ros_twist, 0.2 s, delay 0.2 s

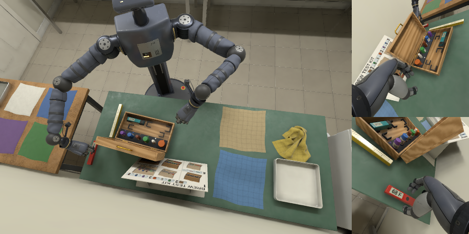R 514 -560 866, 1 -14 -99, 46 88 -11, 45, tips 15 17 124, 24 77 125, 7 76 125, -10 40 66, -21 39 60. L 537 87 1028, 0 0 -100, -36 93 0, 32, tips 15 -23 124, 23 -70 126, 6 -70 125, -10 -40 66, -21 -39 60. Base. Camera 887 46 1960, -36 0 -93, 24 97 -10

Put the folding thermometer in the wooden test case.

right_twist: {linear: {x: 0.021, y: -0.003, z: -0.011}, angular: {x: -0.01, y: -0.02, z: 0.09}}
right_gripper: {position: 0.045}
right_thumb: {thumb_x: 0.000, thumb_y: 0.000, thumb_z: 0.000}
right_index: {index_x: 0.000, index_y: 0.000, index_z: 0.000}
right_middle: {middle_x: 0.000, middle_y: 0.000, middle_z: 0.000}
right_ring: {ring_x: 0.000, ring_y: 0.000, ring_z: 0.000}
right_little: {little_x: 0.000, little_y: 0.000, little_z: 0.000}
left_twist: {linear: {x: 0.000, y: 0.000, z: 0.000}, angular: {x: 0.00, y: 0.00, z: 0.00}}
left_gripper: {position: 0.032}
left_thumb: {thumb_x: 0.000, thumb_y: 0.000, thumb_z: 0.000}
left_index: {index_x: 0.000, index_y: 0.000, index_z: 0.000}
left_middle: {middle_x: 0.000, middle_y: 0.000, middle_z: 0.000}
left_ring: {ring_x: 0.000, ring_y: 0.000, ring_z: 0.000}
left_little: {little_x: 0.000, little_y: 0.000, little_z: 0.000}
cmd_vel: {linear: {x: 0.000, y: 0.000}, angular: {z: 0.00}}
